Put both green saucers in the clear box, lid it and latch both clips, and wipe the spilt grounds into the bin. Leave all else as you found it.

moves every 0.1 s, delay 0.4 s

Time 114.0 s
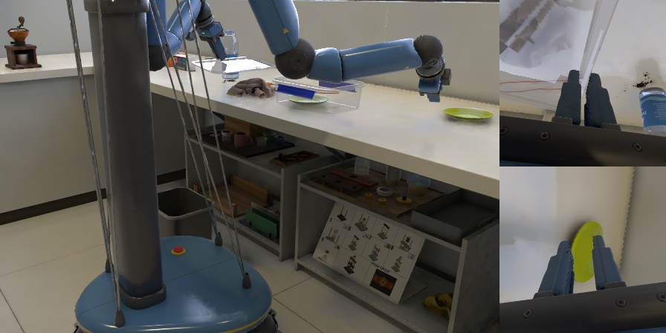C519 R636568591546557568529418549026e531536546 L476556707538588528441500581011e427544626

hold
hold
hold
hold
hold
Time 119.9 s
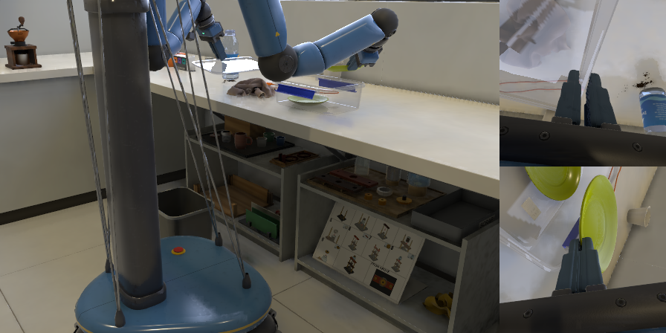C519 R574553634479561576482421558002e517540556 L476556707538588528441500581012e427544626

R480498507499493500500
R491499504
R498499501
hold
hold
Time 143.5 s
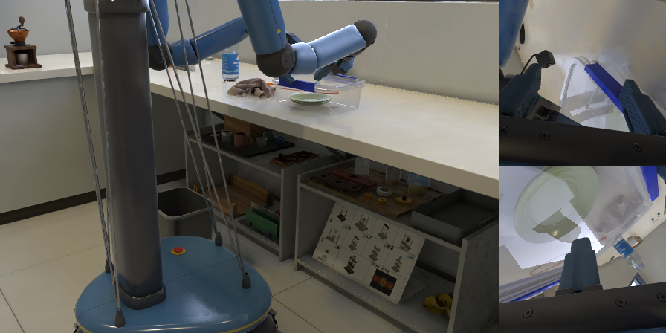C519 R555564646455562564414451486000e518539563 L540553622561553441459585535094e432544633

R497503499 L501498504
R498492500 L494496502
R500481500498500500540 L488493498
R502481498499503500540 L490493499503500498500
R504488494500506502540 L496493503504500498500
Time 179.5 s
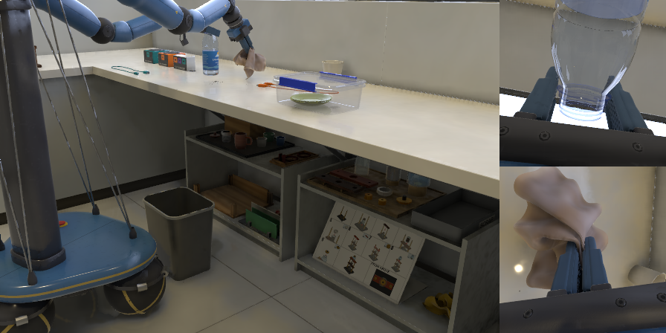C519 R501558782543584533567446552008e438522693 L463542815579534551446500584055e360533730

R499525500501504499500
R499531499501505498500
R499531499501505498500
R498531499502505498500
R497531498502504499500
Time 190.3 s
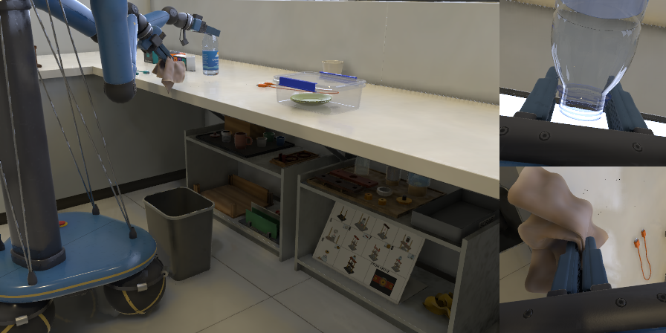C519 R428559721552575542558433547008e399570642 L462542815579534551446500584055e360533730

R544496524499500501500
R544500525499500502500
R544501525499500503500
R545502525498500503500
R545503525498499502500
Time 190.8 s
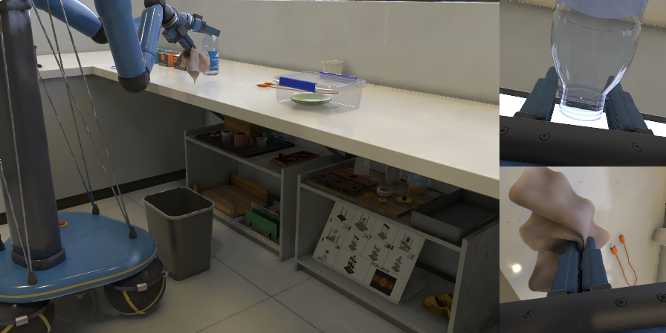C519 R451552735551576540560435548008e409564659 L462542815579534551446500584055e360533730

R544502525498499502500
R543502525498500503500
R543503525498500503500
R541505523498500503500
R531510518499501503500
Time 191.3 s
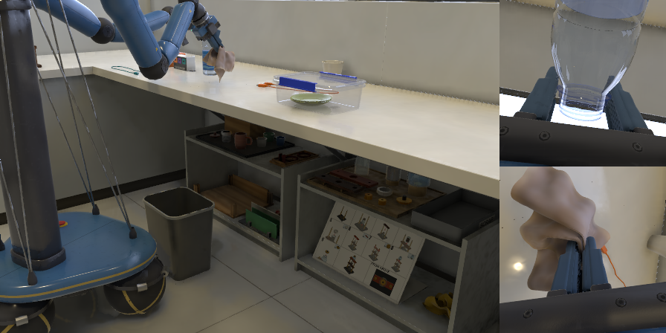C519 R477553749546581537563441551008e424554671 L463542815579534551446500584055e360533730

R521515512499501502500
R509511506499501501500
R502504501
R499500500
hold
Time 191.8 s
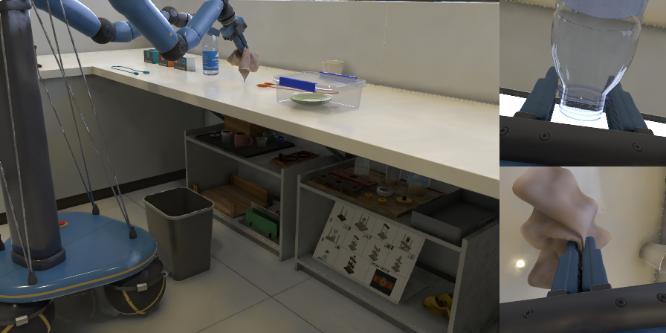C519 R498557760542585533567447552008e436541680 L463542815579534551446500584055e360533730

hold
R499509500499501502500
R499523499498502503500
R499531499498503503500
R498533499498503503500
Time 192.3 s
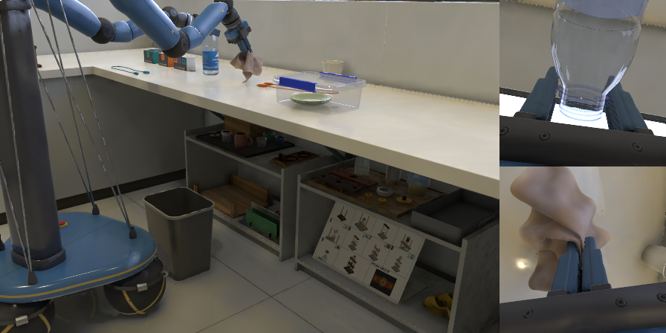C519 R500559761542585532567447552008e436541680 L463542815579534551446500584055e360533730

R498533498498503503500
R498532498498503503500
R496528497498503502500
R493522496499503502500
R488514493499504502500
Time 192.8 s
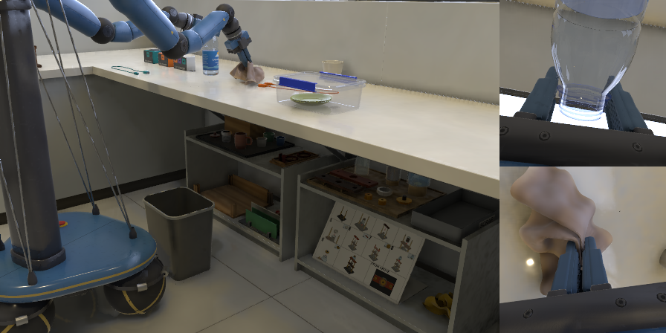C519 R499573761539588528572452551008e435542679 L463542815579534551446500584055e360533730

R483507489499504501500
R479506487499503501500
R478506487499503502500
R478506488499503502500
R477506489
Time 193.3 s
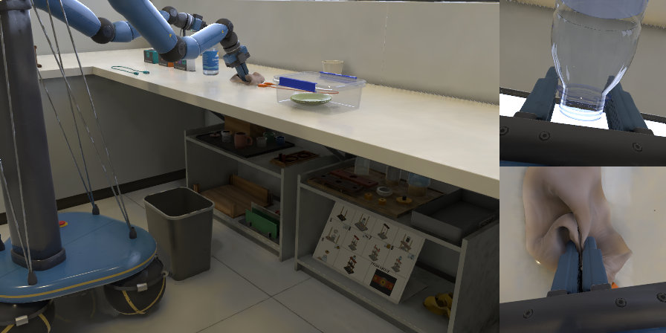C519 R495584759539589524576455547008e432546677 L462542815579534551446500584055e360533730

R477506490498501502500
R476506490
R476506491498499502500
R476506491
R476506491499499502500
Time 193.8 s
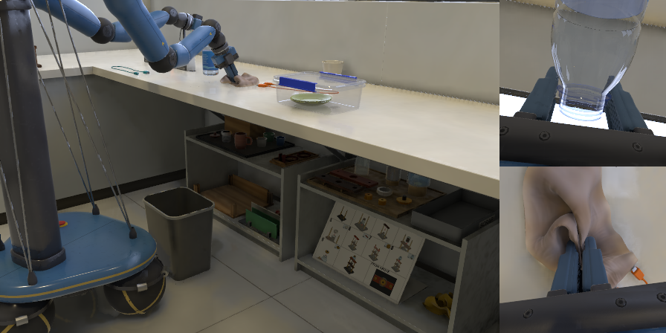C519 R484584753540589523577454543008e424554671 L462542815579534551446500584055e360533730

R477506491499499502500
R477506491
R477506490498499502500
R477506488
R478506487498499503500
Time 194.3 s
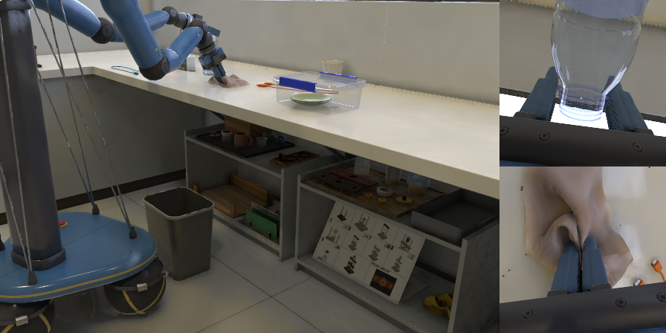C519 R471584748540589524577454545008e418559665 L462541815579534551446500584055e360533730

R479506486
R479506485499499502500
R480506484
R480506484498499502500
R480506485
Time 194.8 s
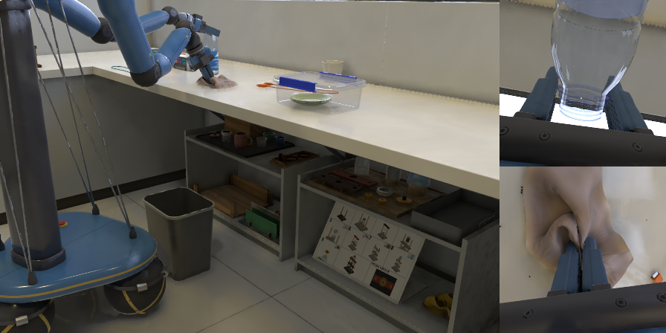C519 R459584743539589524576454546008e412563659 L462541815579534551446500584055e360533730

R479506486498499502500
R478506487
R478506488498499502500
R478506488
R478506488
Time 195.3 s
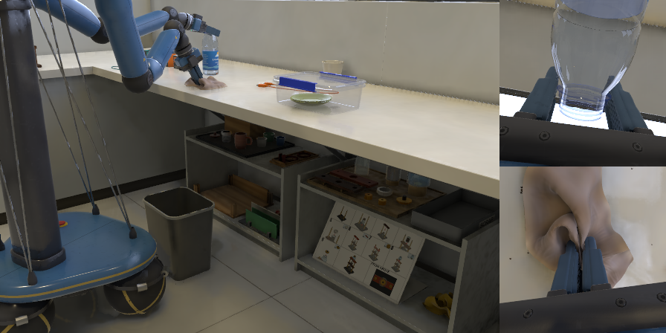C519 R449584735539589525575454548008e407567652 L462541815579534551446500584055e360533730

R478506488498499502500
R477506488
R478506487498498502500
R479506486
R480506485498498502500
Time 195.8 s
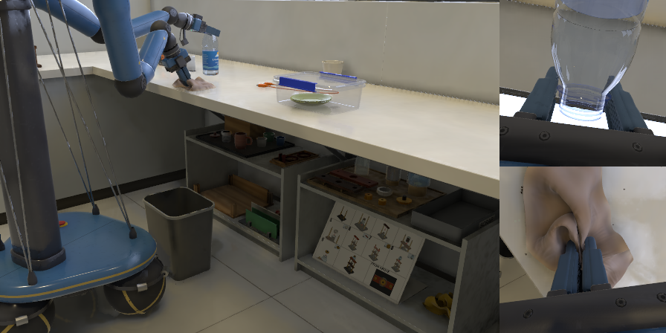C519 R439584730538589526574454548008e403570645 L462541815579534551446500584055e360533730

R481506484498497502500
R481506483498497502500
R480505483498497502500
R481504484498496502500
R484499487500497500500
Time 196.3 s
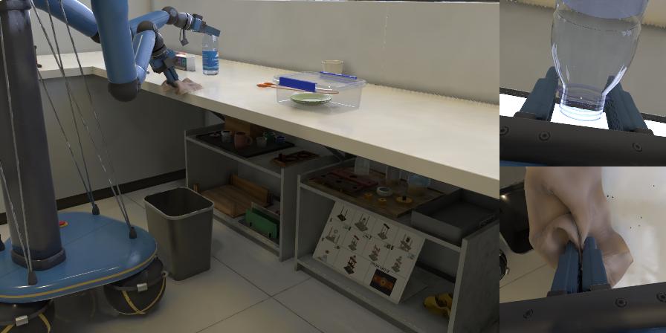C519 R428584724537589527573454551008e400571637 L462542815579534551446500584055e360533730

R491485493503498496500
R500467500506499492500
R506457506508499490500
R508456507509500489500
R508463506507500490500
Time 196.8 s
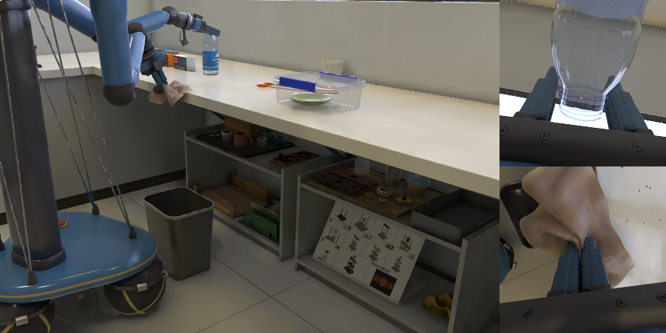C519 R418585716536589529570454555008e399572630 L463542815579534551446500584055e360533730

R505473504505500493500
R503484502504500495500
hold
hold
hold
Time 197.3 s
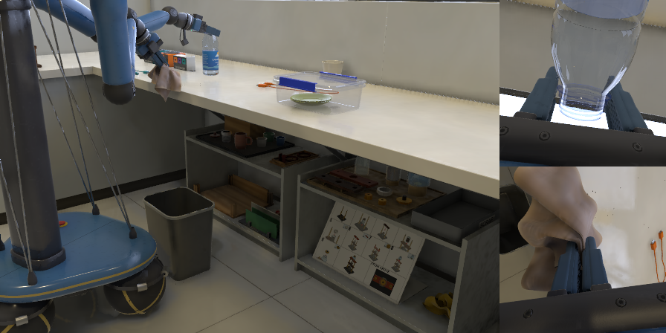C519 R422564719550577540560436548008e398572636 L463542815579534551446500584055e360533730

hold
hold
hold
hold
hold
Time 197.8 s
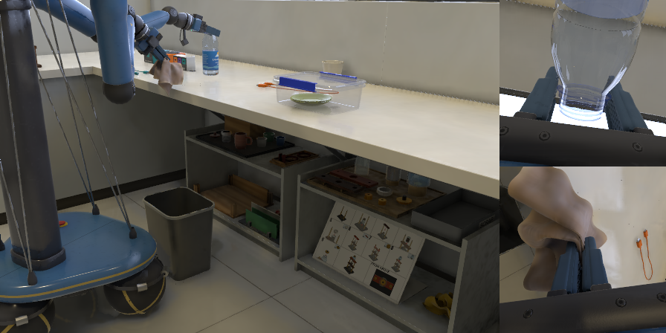C519 R422561719552574542558433546008e397572636 L463542815579534551446500584055e360533730

hold
hold
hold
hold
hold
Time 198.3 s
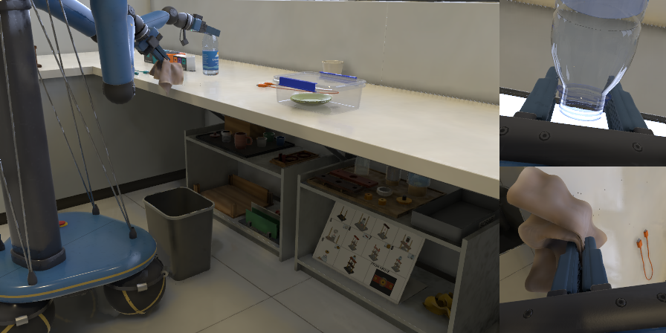C519 R422561719552574542558433546008e397572636 L463542815579534551446500584055e360533730

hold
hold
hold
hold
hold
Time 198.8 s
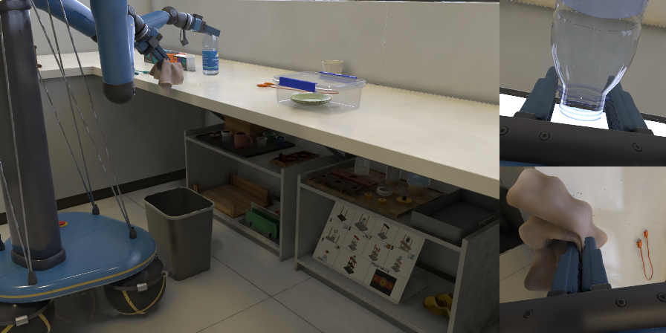C519 R422561719552574542558433546008e397572636 L463542815579534551446500584055e360533730

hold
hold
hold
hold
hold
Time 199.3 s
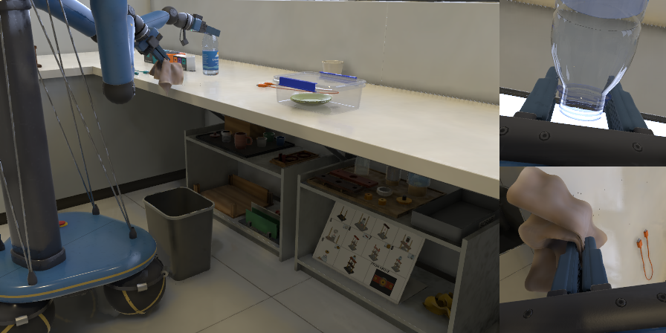C519 R422561719552574542558433546008e397572636 L463542815579534551446500584055e360533730

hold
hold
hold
R507495505
R515491512
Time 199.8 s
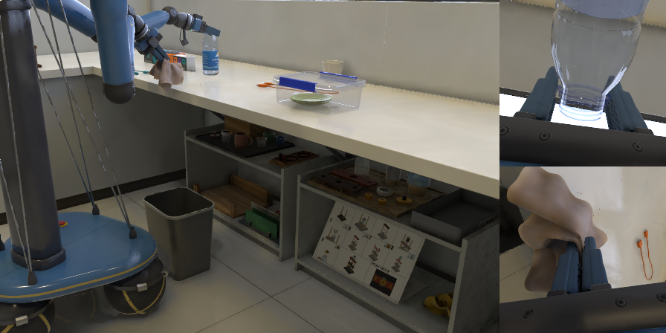C519 R422561719552574542558433546008e397572636 L463542815579534551446500584055e360533730

R524486521
R532482528
R537483531
R538486531500500500500
R539491532499500501500
R539496533499500501500
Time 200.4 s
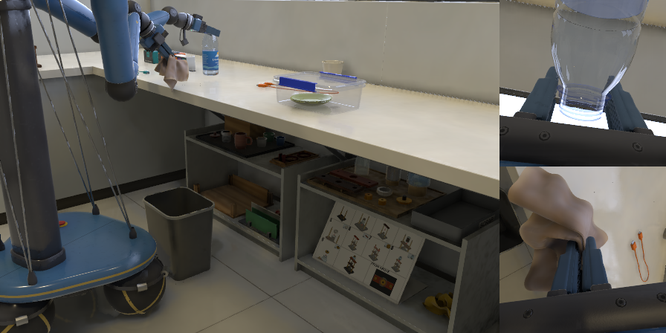C519 R430557726552575542558433547008e400569648 L462542815579534551446500584055e360533730

R539500533499499501500
R539501533499499502500
R540501533499500502500
R540502533499500502500
R539502533499500502500
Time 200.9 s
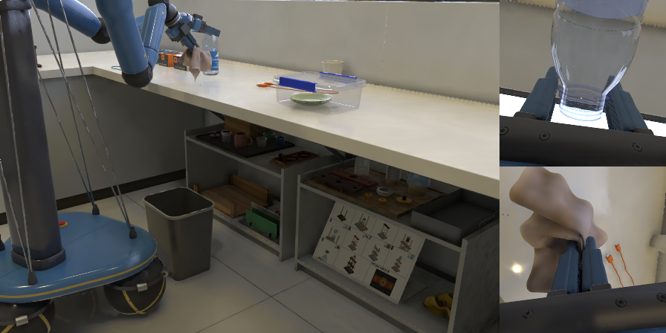C519 R452552744550577540560436548008e410561666 L462542815579534551446500584055e360533730

R539501533499500502500
R539502533498499502500
R539502534498499502500
R537502533499500503500
R535503530499500502500
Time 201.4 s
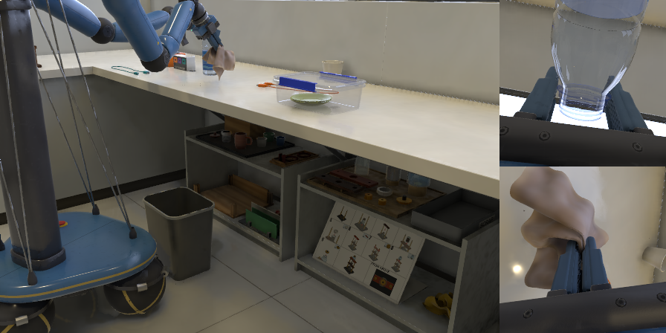C519 R475553763547580537563441550008e423547680 L463542815579534551446500584055e360533730

R527509524499500501500
R519516517500501501500
R509524509501502500500
R501530502501502498500
R497533499501503498500
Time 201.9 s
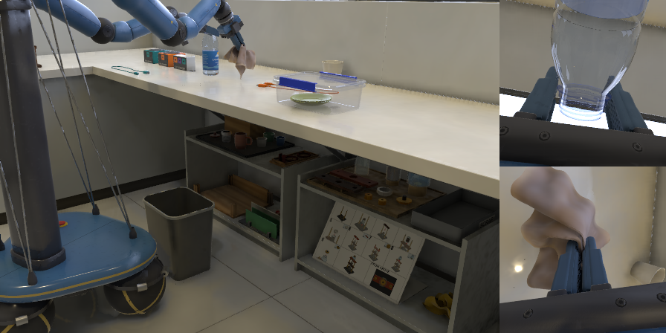C519 R496555780543584534565445552008e436525692 L463542815579534551446500584055e360533730

R497533499502503498500
R497532499502503498500
R497532499501503499500
R496528498
R493522496500502501500
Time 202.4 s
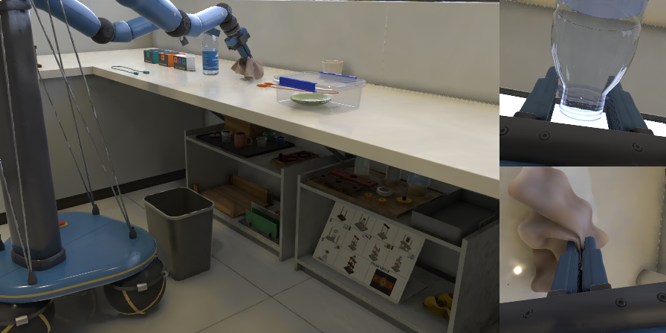C519 R499570783546582533567443548008e435526692 L463542815579534551446500584055e360533730

R489513493498503503500
R484507490496502506500
R487507491
R494507495498500504500
hold
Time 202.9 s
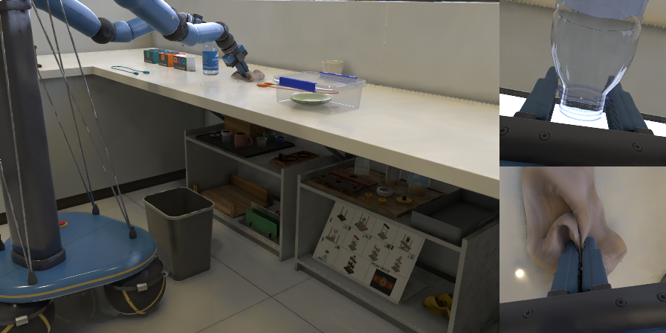C519 R496584782548582531569443545008e433528692 L462542815579534551446500584055e360533730

hold
hold
hold
R491507494497501504500
R483507489495501506500
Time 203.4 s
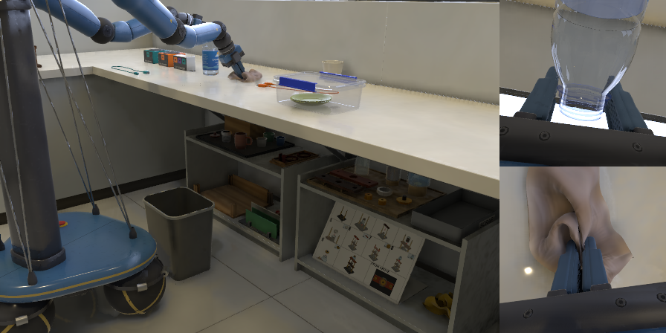C519 R493584780545584530571446545008e432531691 L462542815579534551446500584055e360533730

R480508488495501506500
R480508488496500506500
R481508488
R481508488497499504500
R481508488
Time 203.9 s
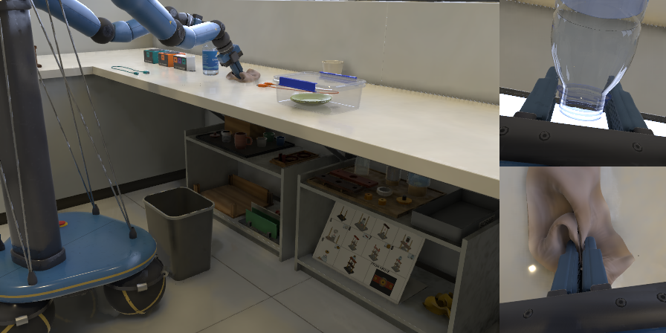C519 R488584777542587527574450546008e430534689 L462541815579534551446500584055e360533730

R481508489
R481507489498499502500
R481508489
R481508489498499502500
R481508489
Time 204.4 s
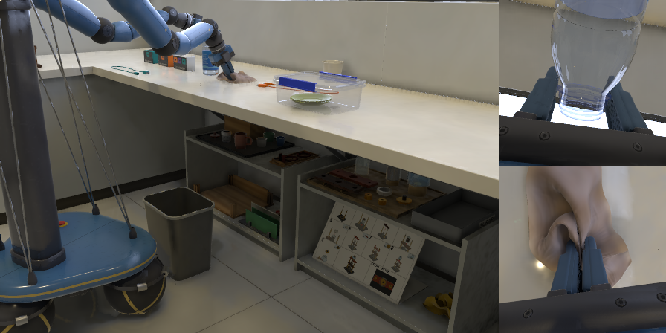C519 R480584773539588526574453548008e425542684 L462541815579534551446500584055e360533730

R481507489498499503500
R481507489
R481508489498499502500
R482508488
R482508487497499502500
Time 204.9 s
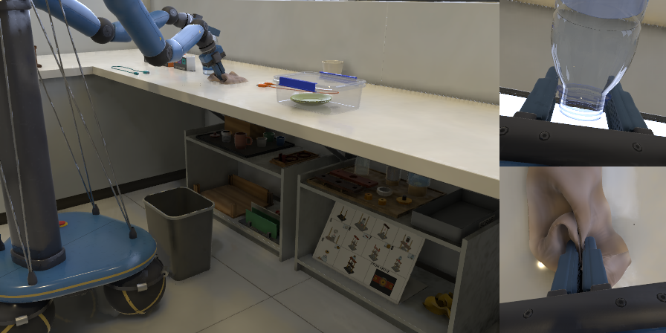C519 R471584768539588527573453549008e420550678 L462541815579534551446500584055e360533730

R482508487497498502500
R483508487
R483508486498499503500
R483507486
R483507486497499502500
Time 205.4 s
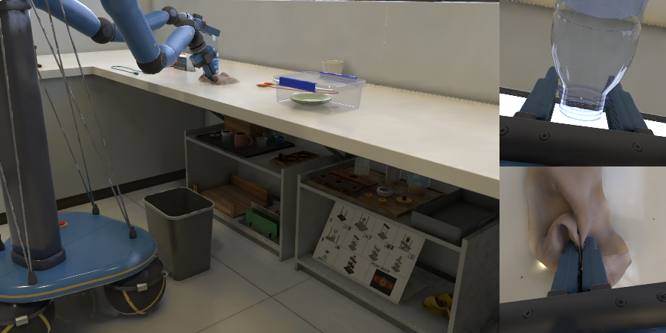C519 R462584762538588527572453550008e415555673 L462541815579534551446500584055e360533730

R484508486497498502500
R484508485
R483507486498498502500
R483507486
R483508487497498502500
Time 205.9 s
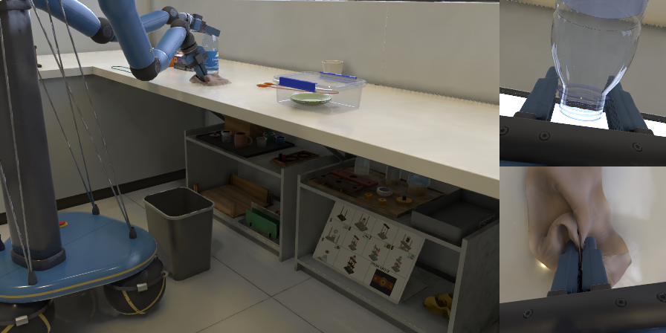C519 R453584756538588528572453552008e411560667 L462541815579534551446500584055e360533730

R483508487497497502500
R482507487
R482507487497497502500
R482507488
R483508487498497502500
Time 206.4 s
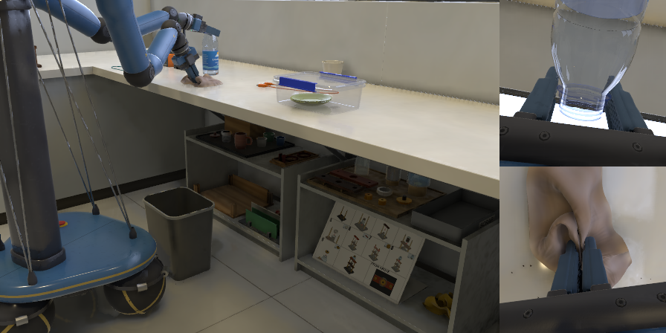C519 R444584749537588529570453554008e407564660 L462541815579534551446500584055e360533730

R483507486498497502500
R484507486497497502500
R485507485497497502500
R486507484497497502500
R486507483
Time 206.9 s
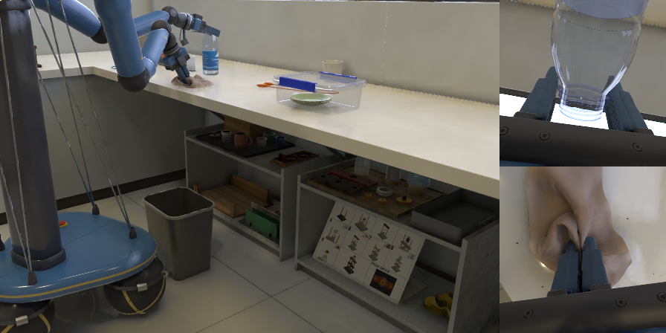C519 R435584743535588531567453557008e404567654 L462541815579534551446500584055e360533730

R486508483497498502500
R486507484
R485507484
R485507484498501501500
R486507484498502501500
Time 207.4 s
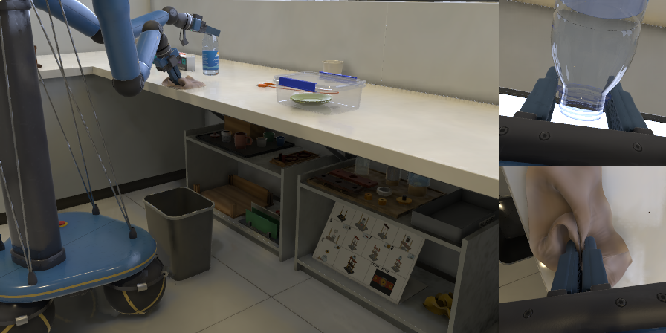C519 R429584737534588532566453559008e401569647 L462541815579534551446500584055e360533730

R486507483497502502500
R486507483497502502500
R487507483497502502500
R488505483498502501500
R489499485500502500500
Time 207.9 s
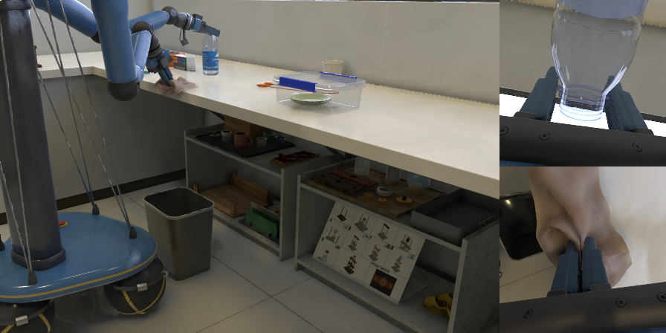C519 R422584729535588532566453558008e399571640 L462541815579534551446500584055e360533730

R491493487501502499500
R501477491504501495500
R511462495507500491500
R516456497508500489500
R516457497508500489500
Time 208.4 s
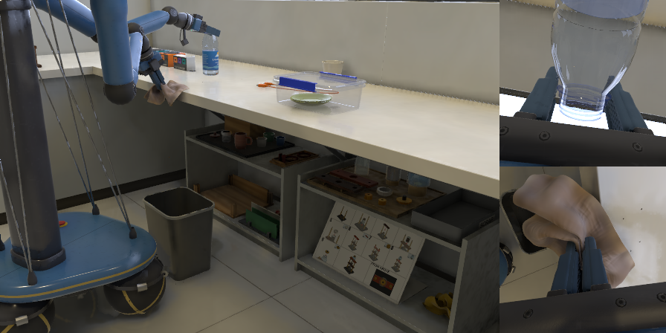C519 R415585721535589529569454556008e398572633 L463542815579534551446500584055e360533730

R512467497507500491500
R508478498505500494500
R504489499
hold
R500499500
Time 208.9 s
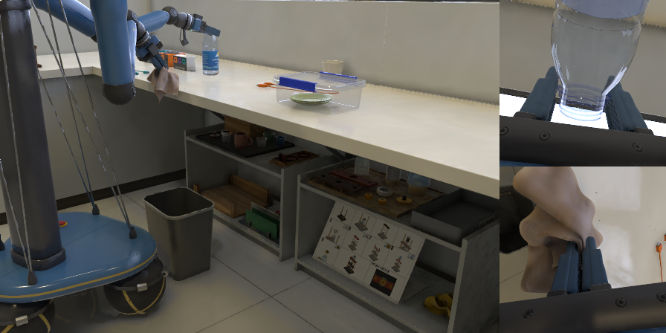C519 R421565718549577540560437548008e398572634 L463542815579534551446500584055e360533730

R500499500500500499500
R500500500
hold
hold
hold
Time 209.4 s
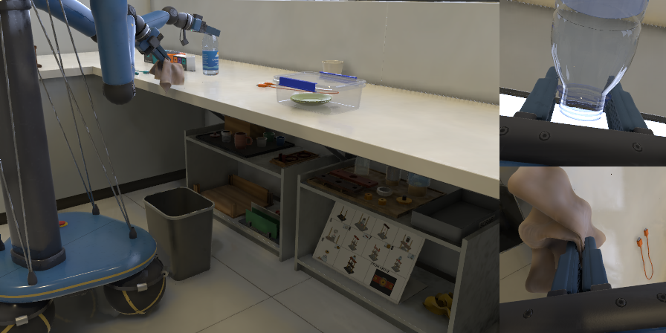C519 R423561718552574542558433547008e398572635 L463542815579534551446500584055e360533730

hold
hold
hold
hold
hold
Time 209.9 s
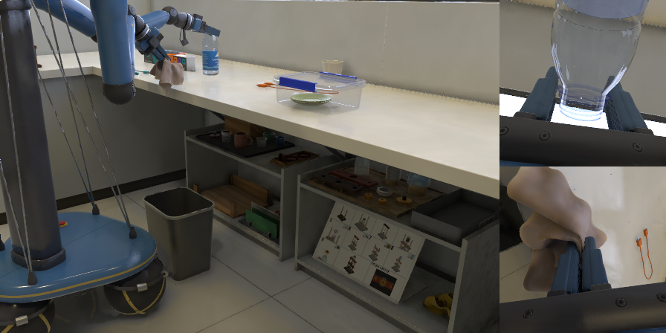C519 R423561718552574542558433547008e398572635 L463542815579534551446500584055e360533730

hold
hold
hold
hold
hold
